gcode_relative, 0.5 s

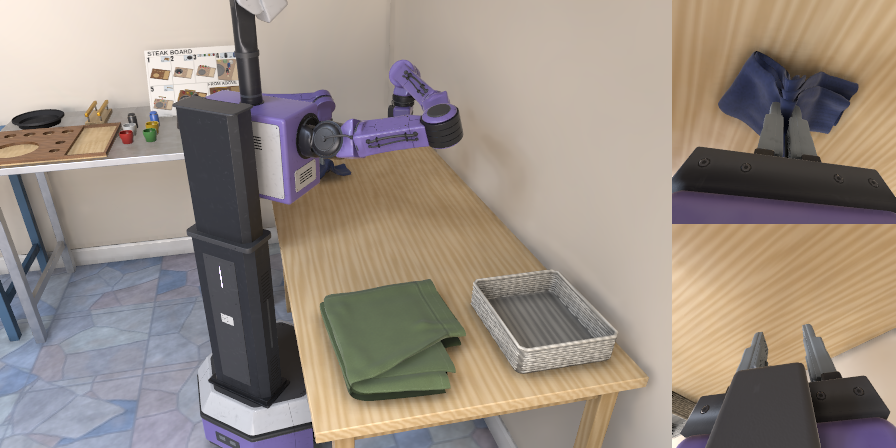R 381 -316 202, 0 0 -100, 97 26 0, 45. L 448 12 59, 0 0 -100, 80 -61 0, 10. Base. Camera -1122 -932 815, 76 44 -49, 49 -87 -2

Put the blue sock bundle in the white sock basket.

T2 G91 G1 X-1.1 Y-5.0 Z46.7 A-0.2 B-0.2 C0.6 S6.4
